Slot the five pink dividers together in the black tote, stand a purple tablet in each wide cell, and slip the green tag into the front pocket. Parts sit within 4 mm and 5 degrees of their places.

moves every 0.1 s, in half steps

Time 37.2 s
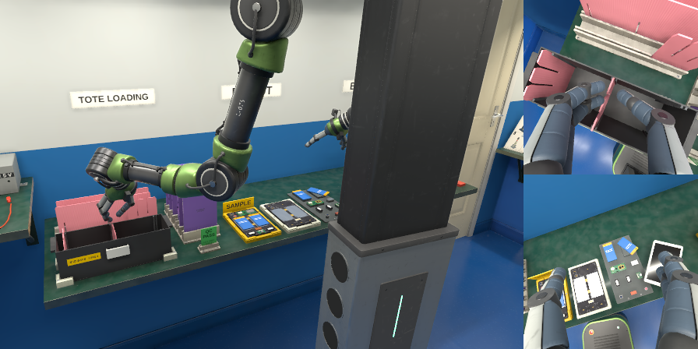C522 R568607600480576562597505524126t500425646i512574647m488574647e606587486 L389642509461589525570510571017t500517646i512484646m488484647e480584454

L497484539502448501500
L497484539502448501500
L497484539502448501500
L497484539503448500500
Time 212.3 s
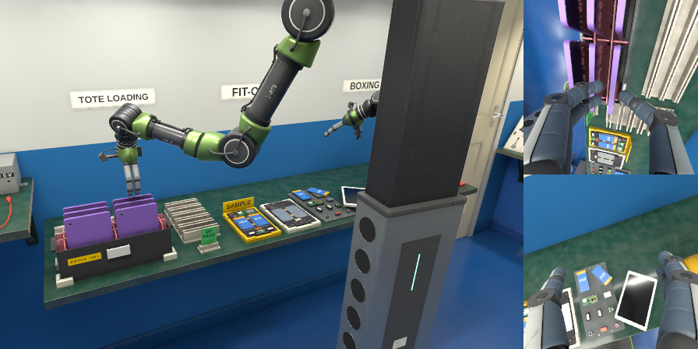C522 R592607639480576562597505525126t500425646i512574647m488574647e631587526 L401625520507599486454516587023t500521645i512481647m488481647e489578494

hold
hold
hold
L515498504503506502500t500509500i500491500m500491500
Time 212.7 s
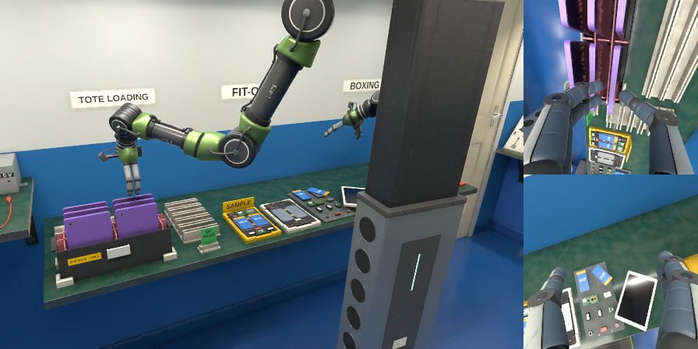C522 R592607639480576562597505525126t500425646i512574647m488574647e631587526 L401624520507599486454516587023t500521645i512481647m488481647e489578494

L528496512505514507500t500517500i500483500m500483500
L551494523507524511500t500520500i500480500m500480500
L568494531509534515500t500514500
L578494537512540517500
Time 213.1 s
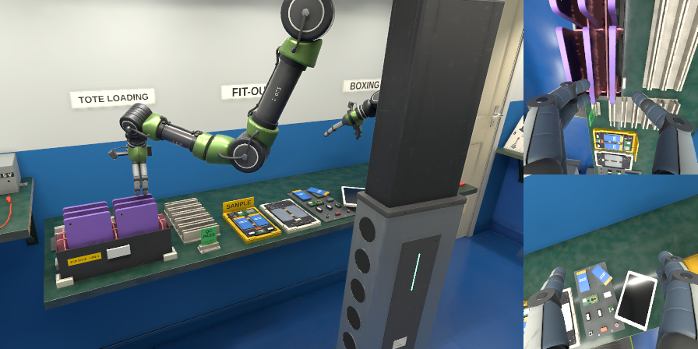C522 R592607639480576562597505525126t500425646i512574647m488574647e631587526 L408624524500599489465510593061t500540645i512462647m488462647e495581494

L583494538513542518500
L584494539515542520500
L584494539515544520500
L581500539515544520500
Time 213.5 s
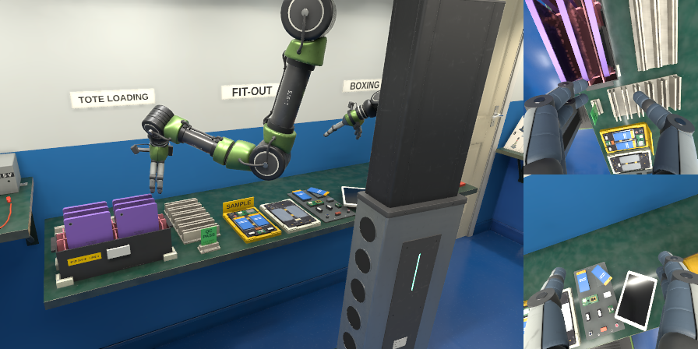C522 R592607639480576562597505525126t500425646i512574647m488574647e631587526 L419623529489599497484502599064t500541645i512460647m488460647e509585491

L581504539513544518500
L579514539512544520500
L577520538512544520500
L573530537515544520500
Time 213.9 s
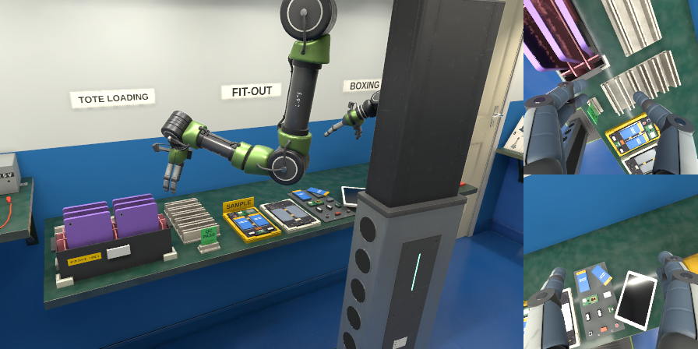C522 R592607639480576562597505525126t500425646i512574647m488574647e631587526 L431625536479598507508495599064t500541645i512460647m488460647e522587488

L571536536515544520500
L570542538515544520500
L568546536513544518500
L568550536513542518500
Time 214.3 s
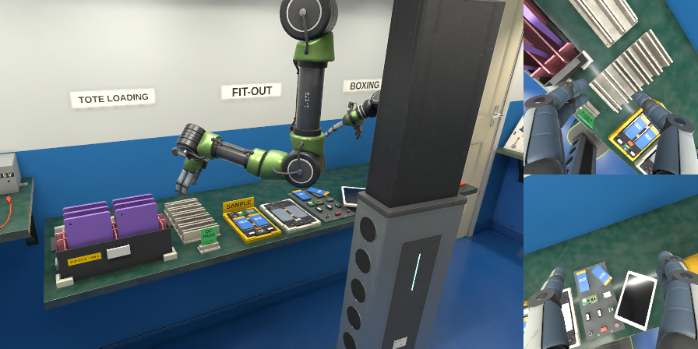C522 R592607639480576562597505525126t500425646i512574647m488574647e631587526 L442631542472594520533489594064t500541645i512460647m488460647e532587484

L568552536513544518500
L568552536515544520500
L567550538515544520500
L565550537515544520500
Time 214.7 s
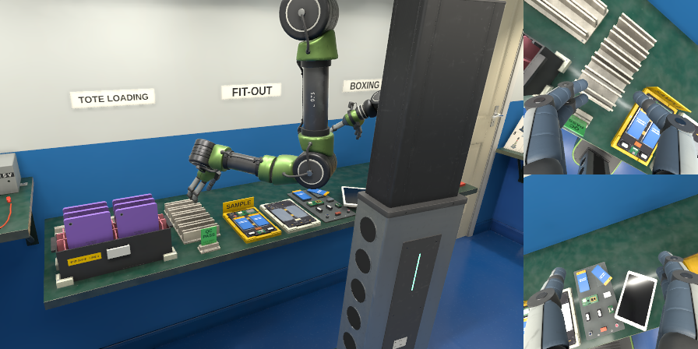C522 R592607639480576562597505525126t500425646i512574647m488574647e631587526 L453640549469588536557488581064t500541645i512460647m488460647e539587481

L565550537513544518500
L564550535513542518500
L561548533513540518500
L550538527510532516500
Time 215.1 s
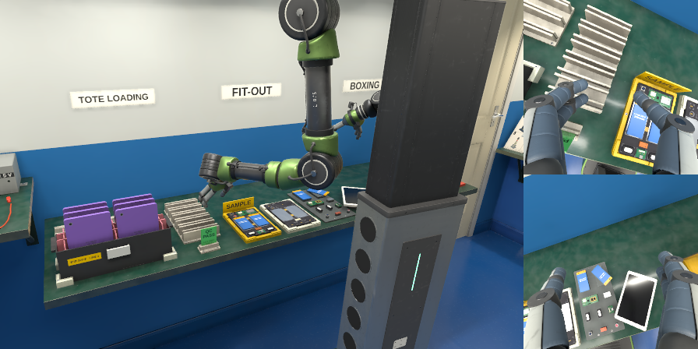C522 R592607639480576562597505525126t500425646i512574647m488574647e631587526 L463648555470582549575489565064t500541645i512460647m488460647e542586479

L536526519508524512500
L521514512
hold
hold
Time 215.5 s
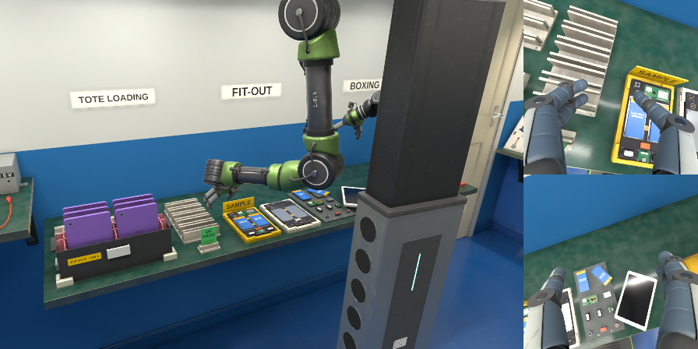C522 R592607639480576562597505525126t500425646i512574647m488574647e631587526 L466651558471579553580491559064t500541645i512460647m488460647e542586478

L501500498
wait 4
L498500499
hold
hold
hold
B499500500
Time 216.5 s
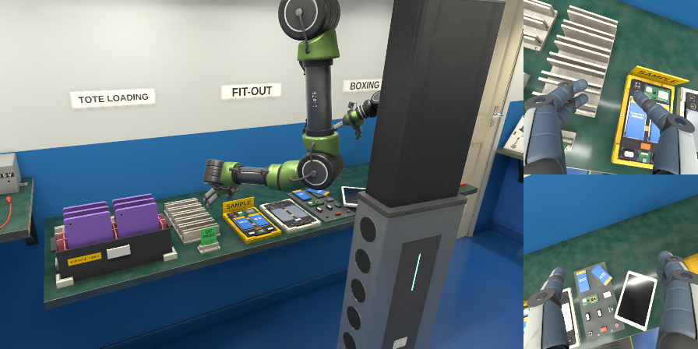C522 R592607639480576562597505525126t500425646i512574647m488574647e631587526 L466651558471579553580490559064t500541645i512460647m488460647e542586479

B492503500
B480508500
B465514500
B453519500
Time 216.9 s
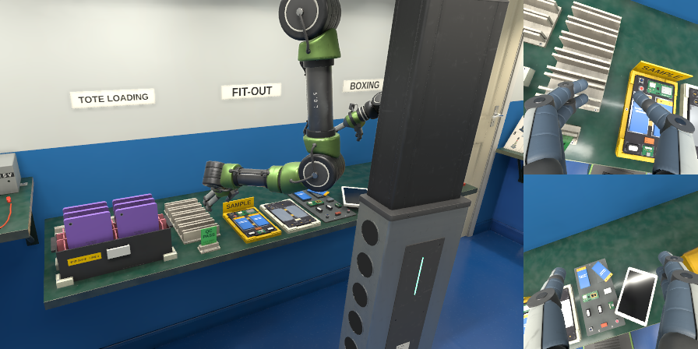C522 R592608633480576561597506525126t500425646i512574647m488574647e631587518 L466651552471580553580491559064t500541645i512460647m488460647e543586471

L500496484 B445522500
B443522500
B447520500
B456517500
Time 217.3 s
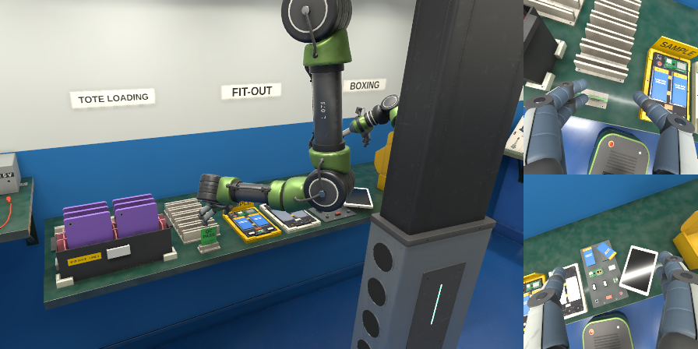C522 R592606605480575562597505525126t500425646i512574647m488574647e631587494 L466650524471579554580490559064t500541645i512460647m488460647e543586447

B469513500
B484507500
hold
hold
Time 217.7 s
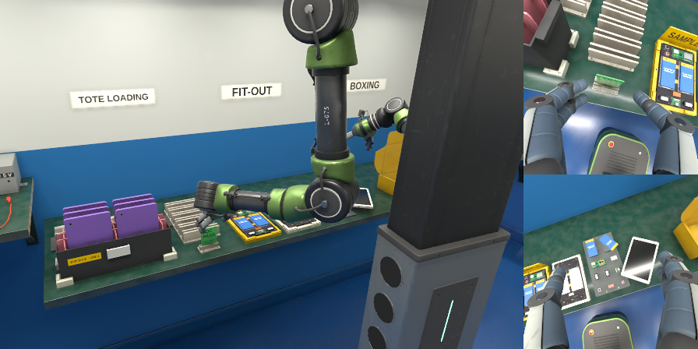C522 R592606597480576562597505525126t500425646i512574647m488574647e631587485 L466651516471579554580490559064t500541645i512460647m488460647e542586437

hold
hold
hold
hold
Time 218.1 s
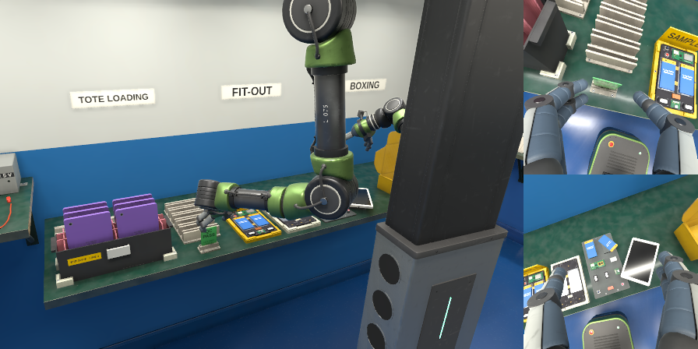C522 R592607599480576562597506525126t500425646i512574647m488574647e631587485 L466651517471579553580491559064t500541645i512460647m488460647e542586438

hold
hold
hold
hold
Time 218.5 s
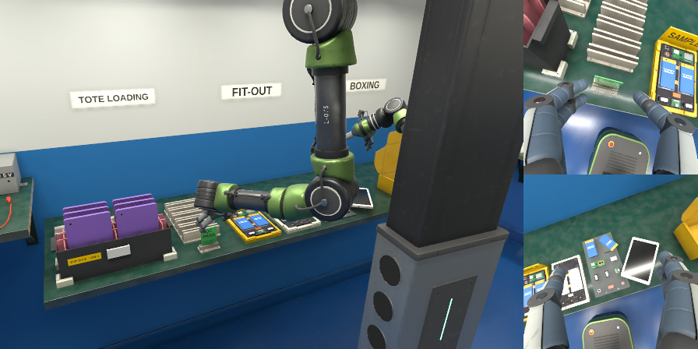C522 R592607598480576562597505525126t500425646i512574647m488574647e631587485 L466651516471579553580490559064t500541645i512460647m488460647e542586438

hold
hold
hold
L496512502
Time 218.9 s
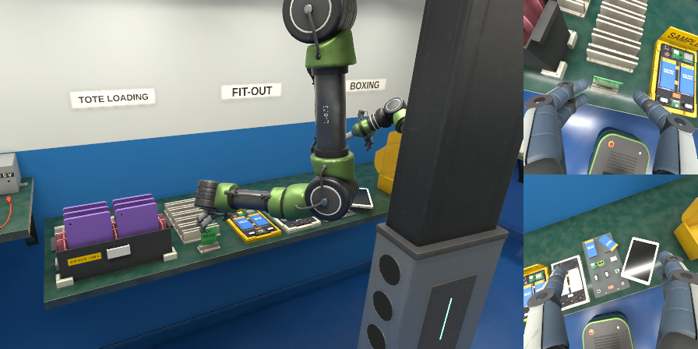C522 R592607598480576562597505525126t500425646i512574647m488574647e631587485 L466651517471579553580490559064t500541645i512460647m488460647e542586438

L494526508
L489542514
L488548516
L488548518
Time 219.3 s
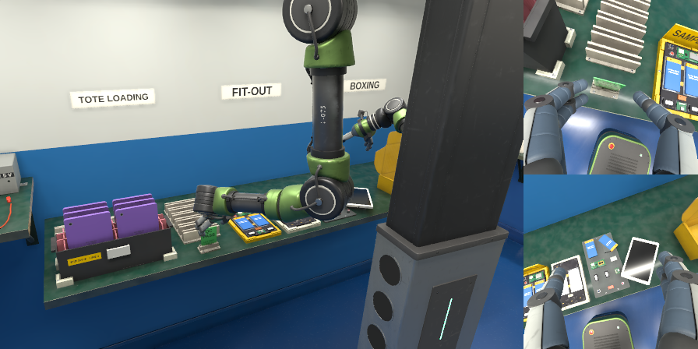C522 R592607598480576562597505525126t500425646i512574647m488574647e631587485 L465656518471579553580490559064t500541645i512460647m488460647e539587439

L488542518
L489534517
L490526515
L495518509
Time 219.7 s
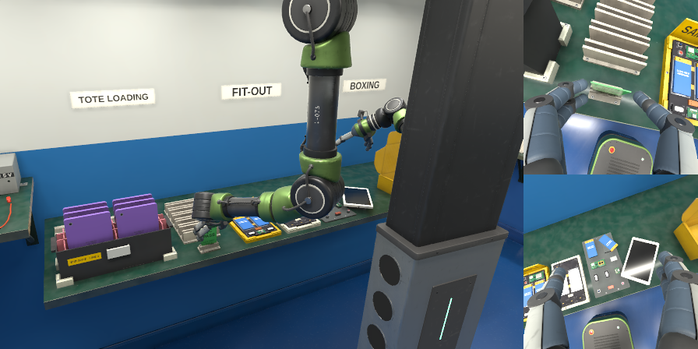C522 R592607598480576562597505525126t500425646i512574647m488574647e631587485 L463662522471579553580490559064t500541645i512460647m488460647e534587442

hold
hold
L500498500
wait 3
Lt500496500i500504500m500504500
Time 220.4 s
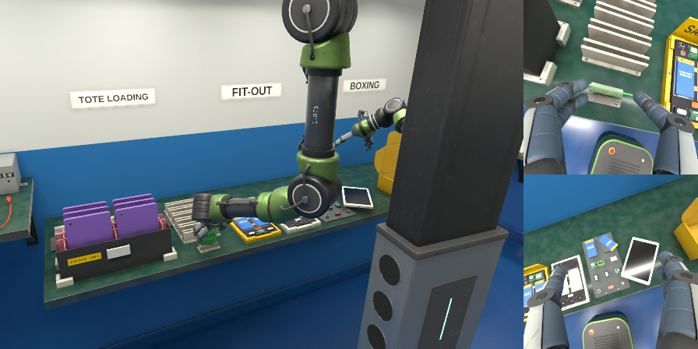C522 R592607598480576562597505525126t500425646i512574647m488574647e631587485 L462663522471579553580490559064t500541645i512460647m488460647e533587442

Lt500497500i500502500m500502500
Lt500496500i500503500m500503500
Lt500497500i500503500m500503500
Lt500495500i500505500m500505500
Lt500495500i500505500m500505500
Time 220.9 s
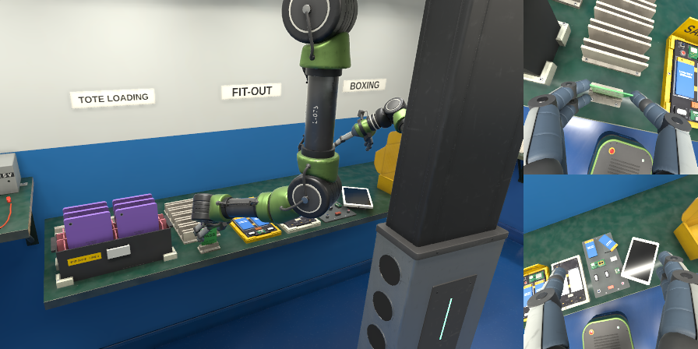C522 R592607598480576562597505525126t500425646i512574647m488574647e631587485 L462663522471579553580490559053t500535645i512465647m488465647e533587442

Lt500495500i500505500m500505500
Lt500499500i500501500m500501500
Lt500498499i500503499m500501499
hold
Lt500496499i500504499m500502499
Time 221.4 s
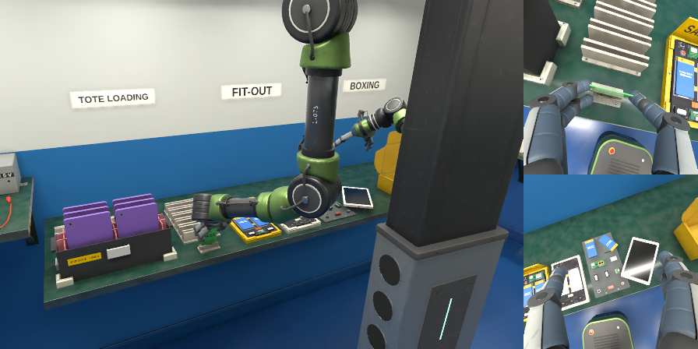C522 R592607598480576562597505525126t500425646i512574647m488574647e631587485 L462663522471579553580490559050t500534645i512465646m488468646e533587442

Li500504500
Lt500497500
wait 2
L500496500
L500494500
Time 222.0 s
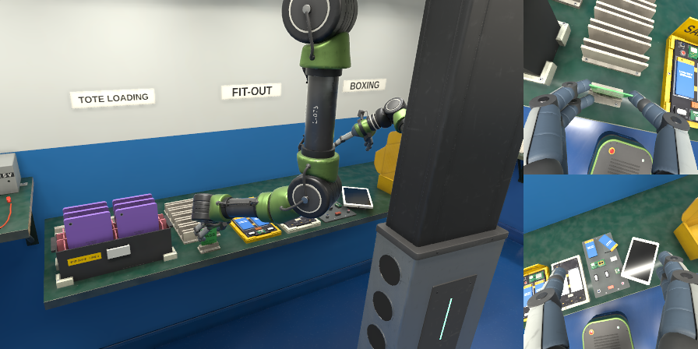C522 R592607598480576562597505525126t500425646i512574647m488574647e631587485 L462663522471579553580490559049t500534645i512465647m488469646e533587442

L499490502
L500486500
L500488500
hold
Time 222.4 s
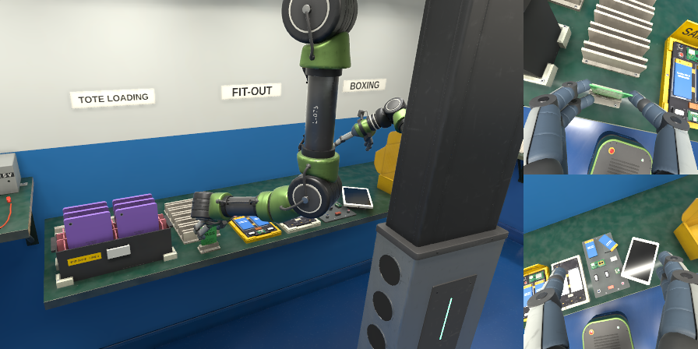C522 R592607598480576562597505525126t500425646i512574647m488574647e631587485 L462662523471579553580490559049t500533645i512465647m488469646e533587442

hold
hold
L501484498
L500470497
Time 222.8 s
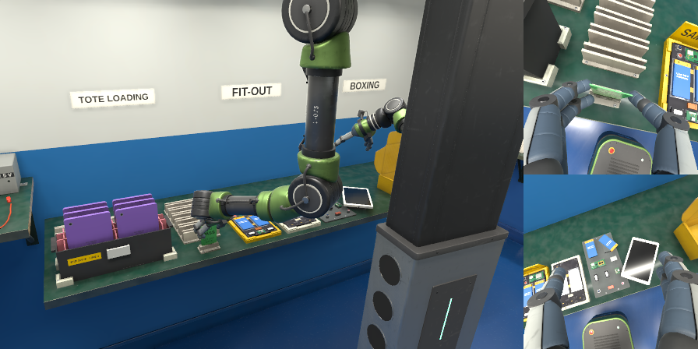C522 R592607598480576562597505525126t500425646i512574647m488574647e631587485 L462661523471579553580490559049t500533645i512465647m488469646e534587442

L495452493
L487442487
L471426475
L456414462
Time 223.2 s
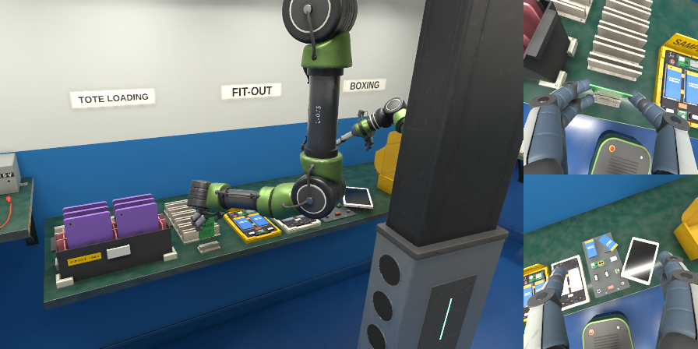C522 R592607598480576562597505525126t500425646i512574647m488574647e631587485 L460651521471579553580490559049t500533645i512465647m488469646e535587441

L437406450
L424408442
L409424435
L397444431
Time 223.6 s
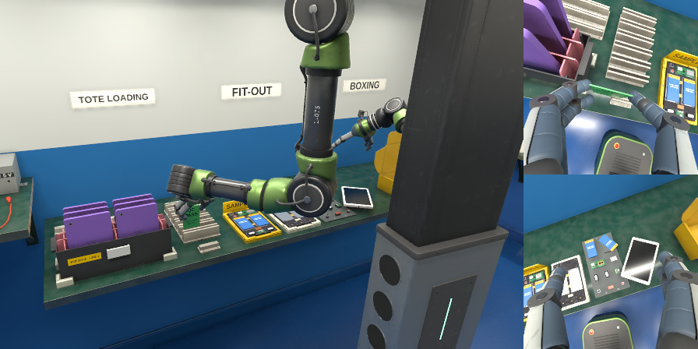C522 R592607598480576562597506525126t500425646i512574647m488574647e631587485 L450639514471579554581490558049t500533645i512465647m488469646e532587444

L386466428
L379482427
L376490427498498499500
L376494427
